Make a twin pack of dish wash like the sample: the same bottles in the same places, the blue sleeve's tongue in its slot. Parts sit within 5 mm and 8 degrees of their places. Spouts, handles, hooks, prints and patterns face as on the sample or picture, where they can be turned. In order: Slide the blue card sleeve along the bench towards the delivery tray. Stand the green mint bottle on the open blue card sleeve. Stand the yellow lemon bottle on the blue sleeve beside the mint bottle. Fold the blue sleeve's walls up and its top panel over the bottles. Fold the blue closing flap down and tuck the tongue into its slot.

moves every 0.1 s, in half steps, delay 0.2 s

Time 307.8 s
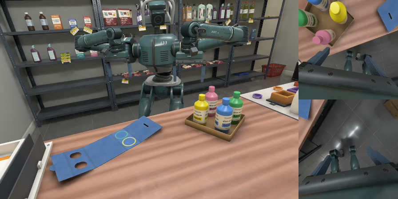C524 R456557461500600500403500524110e394513504 L542558426501600500403501524110e607515459

hold
L500494500
L500486500
L500474500
L500464500
L500464500
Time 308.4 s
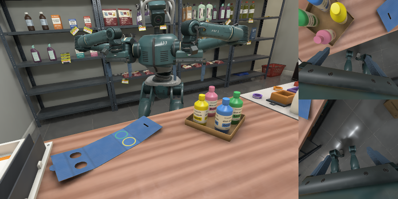C524 R456557461500600500403500524110e394513504 L542555426501600500403501524110e607514459

L500472500
L500482500
hold
hold
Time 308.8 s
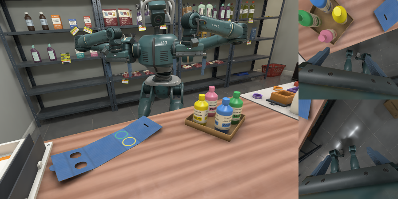C524 R456557461500600500403500524110e394513504 L542550426501600500403500524110e606512459

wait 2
B502498503
B505494509
B508489516
B511485522
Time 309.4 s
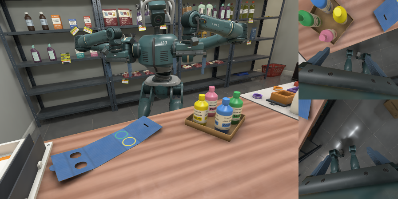C524 R456557461500600500403500523110e394513503 L542549426501600500403501524110e606512459

B515482528
B518479534
B521475539
B523472543
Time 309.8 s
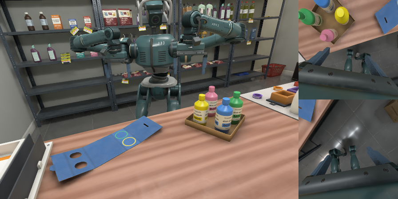C524 R455557455500600500402500518110e391513493 L542549425501600500402501518110e605512462

B526469548
B528467552
B530466555
B531464557
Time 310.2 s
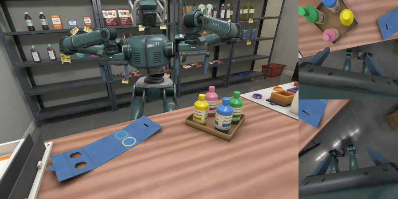C524 R453557442500600500400500505110e385513472 L544549423501600500400501506110e601512467

B532463559
B533462561
B533462561
B533462561
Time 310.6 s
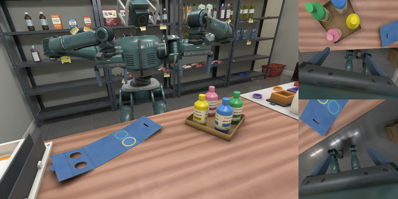C524 R454557424500600500401500489110e382513443 L547549420500600500401500489110e596512474

B533462560
B532463559
B531464557
B529466554
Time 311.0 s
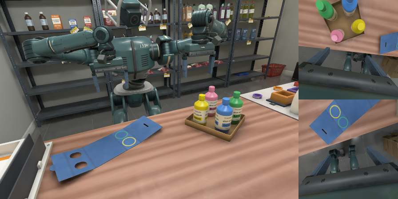C524 R459557406500600500404500472110e384513412 L550549418500600500404501472110e589512480

B527468550
B525470546
B522473542
B520476538
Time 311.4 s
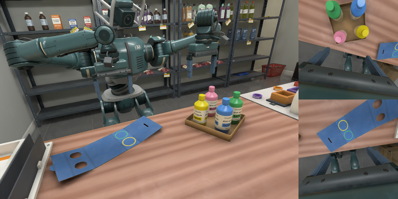C524 R466557388500600500411500455110e392513379 L554549417500600500410501456110e581512484

B517480532
B514483526
B510487520
B507491514
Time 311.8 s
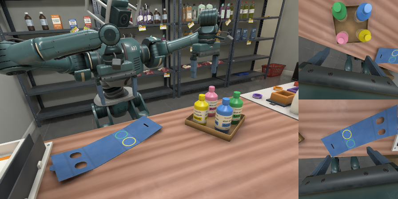C524 R471557380500600500415500447110e397513366 L556549416500600500415501447110e577512486

B503495508
hold
hold
hold
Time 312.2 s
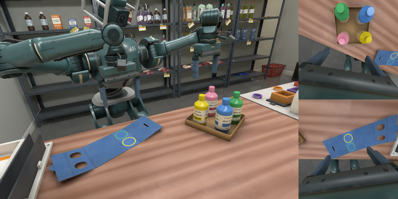C524 R474557376500600500418500443110e401513359 L557549416500600500417501444110e575512487

hold
R498516500500498500460 L513502491500500500460
R496536503500498500460 L529502482500500500460
R494564503500496500460 L552506466500498500460
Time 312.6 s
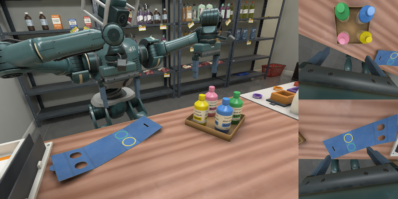C524 R474557376500600500418500443110e401513359 L557549417500600500417501444110e575512487

R493586503500494500460 L571508454500498500460
R491602506500492500460 L584510447500498500461
R491608506500492500460e495544495 L585512445498498500500
R491606506500492500465 L576520451
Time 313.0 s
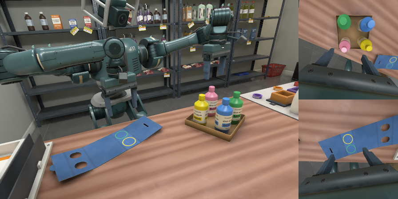C524 R473568377500600500419500441082e399519357 L567550410500600501418500443080e575513482

R491598506500492500500 L562528460498498498500
R493574505 L538530476500498498500
R497548505498496500500 L520524488
R498522502
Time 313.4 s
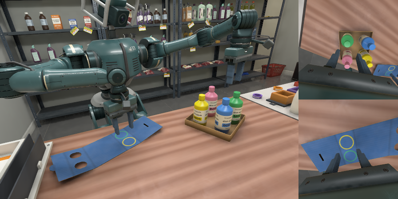C524 R471590378500600500423500436046e398529356 L582554401499600500419500442050e573515473

R500508500500500500500 L502504498
L500500500
hold
R500500500
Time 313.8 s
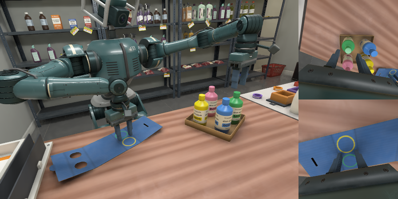C524 R470597378500600500424500435038e399532356 L585557399500600500419500442050e572516472

R500504500
R500510500
R500514500
R498516500
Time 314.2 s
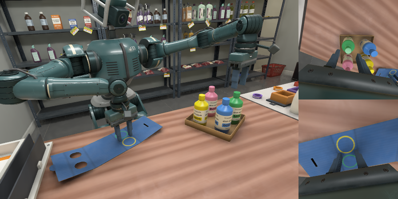C524 R470597378500600500424500435038e399532356 L585557399500600500419500442050e572516472

R498518500
R500516500
R505516503
R513514504
R526514507
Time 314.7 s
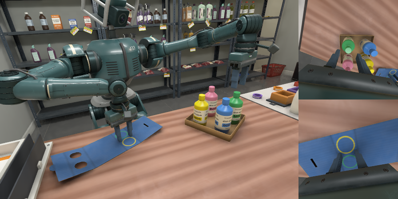C524 R470598378500600500424500435038e399533356 L585557399500600500419500442050e572516472

R538514509
R551514511
R559512511
R561512513
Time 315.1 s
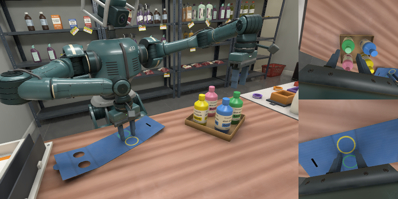C524 R474598379500600500424500435038e403533356 L585557399500600500419500442050e572516472

R561514513
R555514512
R547514509
R534514508
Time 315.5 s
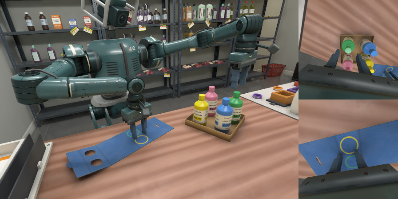C524 R486597382500600500424500435038e415534357 L585557399500600500419500442050e572516472

R523514506
hold
hold
hold
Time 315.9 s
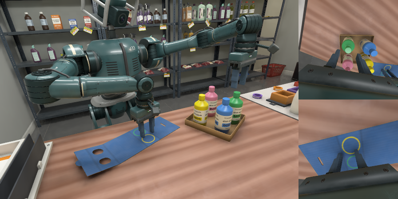C524 R493597383500600500424500435038e423534358 L585557399500600500419500442050e572516472

R502498500 L500510500
R500480498 L500518500e501500506
R490450492 L500530500
R476430480502500498462 L500534500
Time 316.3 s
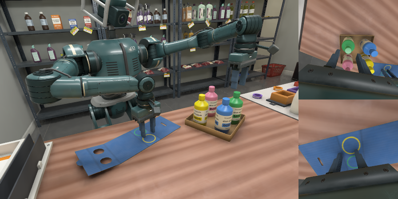C524 R493597383500600500424500435038e423534358 L585558399500600500419500442050e572516472

R456434464505500493500 L500536500
R437452449507500493500 L500532500
R423468439508500490500 L498522498
R419478436508500490500 L500514500500500500469
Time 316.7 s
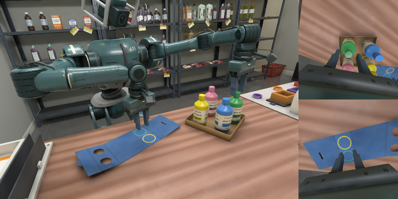C524 R487584378503600502424504435024e415529357 L585565399500600500419500441050e573518473

R418484434508500490500
R418486434509500492500
R418484432509500492500e407498526
R416484433506500491500 Le500498500
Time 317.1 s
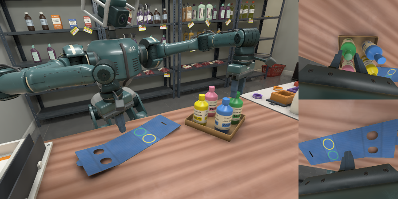C524 R470580364510599508424513436000e392529357 L585568399500600500419500441032e574520473

R416484435506500491500
R418486434509500492500
R418494434509498492500
R421502436508500490500
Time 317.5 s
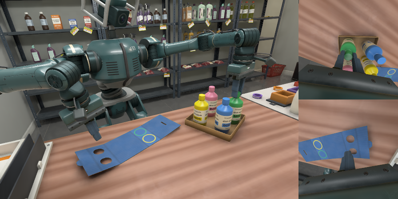C524 R451576349517597515426523437000e370529365 L585568399500600500419500442023e574520473

R431524446507500493500 L500500500
R447542459505500495500
R468548473
R483538487
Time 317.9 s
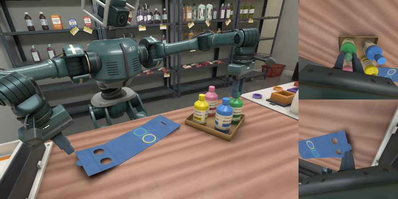C524 R437580337523595520428530438000e363532369 L585568399500600500419500441023e574520473

R495522495
hold
hold
hold
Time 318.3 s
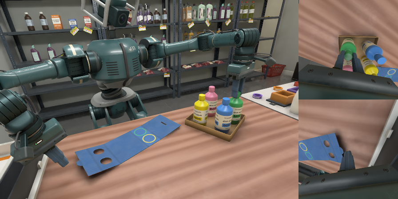C524 R435585335523595520428530438000e362533370 L585568399500600500419500441023e574520473

L500488500
L500472500
L500444498
L498422500
L498400500
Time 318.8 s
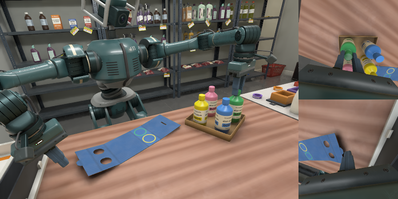C524 R435585335523595520427530438000e362533370 L585562399500600500419500441023e573518472

L498390500e479450484
L491388498500502500500e472446481
L481394497e470448481
L460410495e471450487
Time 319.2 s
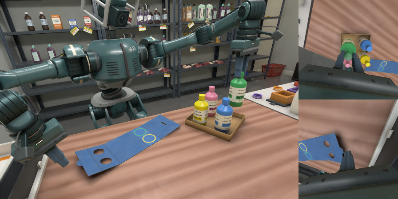C524 R435585335523595520427530438000e362533370 L584544399500600500419500441023e570511470

L440430493500502500500e473450495
L417454489e474452503
L400474489e480464502
L390488488e485478499
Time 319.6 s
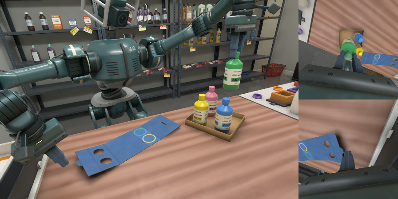C524 R435585335523595520428530438000e362533370 L575527398500600500418500443023e564500467

L388496489500502500500e486484490
L386498487e481486485
L386500487e475486478
L386504489500502500500e475486474
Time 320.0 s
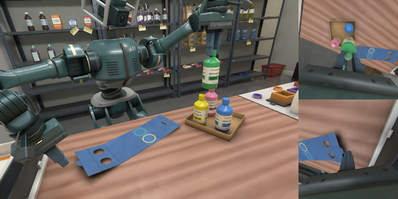C524 R435585335523595520428530438000e362533370 L552525395500600500418500443023e561494466

L390512488e474488472
L394526490e474492468
L398540489e473500466
L406554489500502502500e477506466
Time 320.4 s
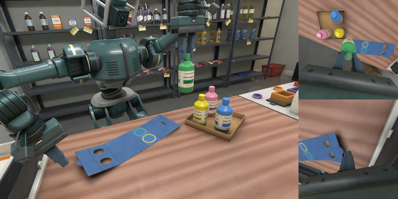C524 R435585335523595520428530438000e362533370 L526528392501600500417500444023e554491459

L410564489
L417572489
L419576491500502500500
L419576491
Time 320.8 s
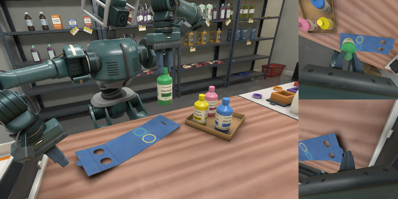C524 R435585335523595520427530438000e362533370 L510539390500600500417500445023e551492454

L419576493
L427568494
L440558493
L456540494500502500500
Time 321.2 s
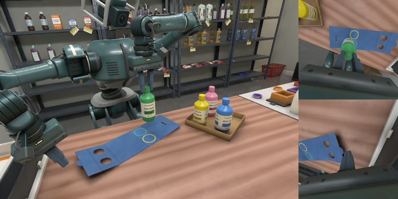C524 R435585335523595520427530438000e362533370 L493555388500600500416500446023e545497444

L471526497
L485510499
hold
hold
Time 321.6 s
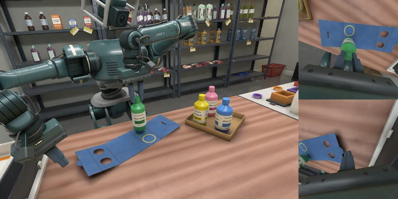C524 R435585335523595520427530438000e362533370 L485563387500600500416500446023e540501438

hold
L502502500
L502508500
L502514500
L502516502
L502518502
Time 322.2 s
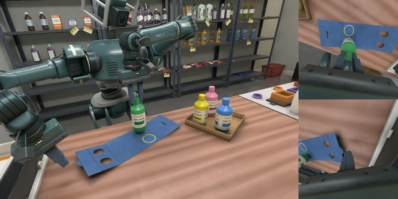C524 R435585335523595520428530438000e362533370 L485564387500600500416500446023e539502438

L502516502
L500510500
L500506500
hold
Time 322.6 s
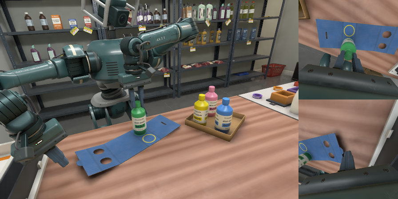C524 R435585335523595520427530438000e362533370 L485568388500600500416500446023e540504437

hold
L500498500
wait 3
L500500500500500500523
hold
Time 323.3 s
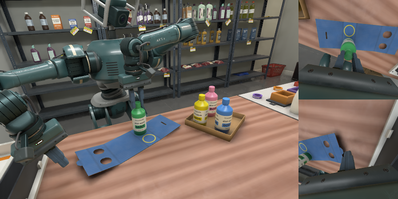C524 R435585335523595520427530438000e362534370 L485568388500600500416500446023e540504437

hold
hold
hold
hold
